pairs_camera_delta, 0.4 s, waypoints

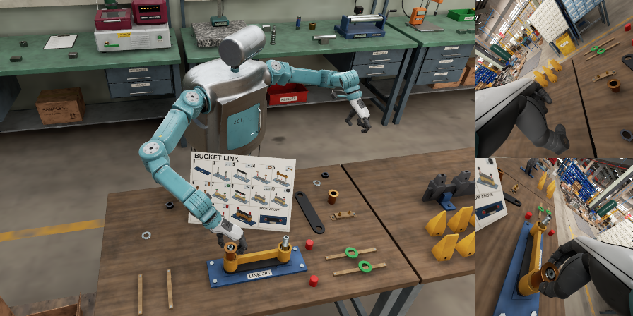R -20 304 1183, -1 78 62, 96 18 -20, 38, tips 15 17 124, 24 70 125, 6 71 125. L 527 -127 1540, -2 79 62, -61 -50 62, 33, tips 15 -14 109, 15 -80 110, 7 -44 74. Base. Camera 1118, 2 -79 -62

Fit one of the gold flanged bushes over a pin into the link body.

R: position x=-2 y=+26 z=+21 rotation rx=-0.2 ry=+0.1 rz=-0.2 grip=-26 thumb thumb_x=+0 thumb_y=+22 thumb_z=-4 index index_x=-2 index_y=-12 index_z=-2 middle middle_x=+0 middle_y=-13 middle_z=-3 | L: position x=+0 y=+0 z=+0 thumb thumb_x=+0 thumb_y=+0 thumb_z=+0 index index_x=+0 index_y=+0 index_z=+0 middle middle_x=+0 middle_y=+0 middle_z=+0 | base forward=+0 left=+0 turn_left=+0.0
